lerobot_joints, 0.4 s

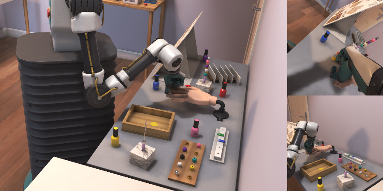R joints 4 11 129 36 -102 -34, 381 -189 60, -4 -6 -100, 61 79 -7, 8, tips 17 29 106, 19 61 102, 6 43 74, -10 40 66, -21 39 60. Torso joints 295. Camera -132 -1349 761, 28 82 -50, 96 -28 7
{"j1.pos": 4.2, "j2.pos": 11.0, "j3.pos": 128.5, "j4.pos": 36.2, "j5.pos": -101.7, "j6.pos": -34.5, "grip.pos": 9, "thumb_x.pos": 17.2, "thumb_y.pos": 28.9, "thumb_z.pos": 106.1, "index_x.pos": 18.8, "index_y.pos": 60.9, "index_z.pos": 102.4, "middle_x.pos": 6.1, "middle_y.pos": 43.4, "middle_z.pos": 74.3, "ring_x.pos": -10.0, "ring_y.pos": 40.4, "ring_z.pos": 66.2, "little_x.pos": -21.2, "little_y.pos": 38.8, "little_z.pos": 59.8, "t1.pos": 295.2}

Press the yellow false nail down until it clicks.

{"j1.pos": 3.1, "j2.pos": 10.7, "j3.pos": 126.8, "j4.pos": 35.0, "j5.pos": -100.6, "j6.pos": -36.2, "grip.pos": 13, "thumb_x.pos": 17.9, "thumb_y.pos": 28.7, "thumb_z.pos": 106.9, "index_x.pos": 15.9, "index_y.pos": 70.0, "index_z.pos": 112.8, "middle_x.pos": 5.7, "middle_y.pos": 43.6, "middle_z.pos": 73.9, "ring_x.pos": -10.0, "ring_y.pos": 40.4, "ring_z.pos": 66.4, "little_x.pos": -20.9, "little_y.pos": 38.8, "little_z.pos": 59.7, "t1.pos": 294.3}
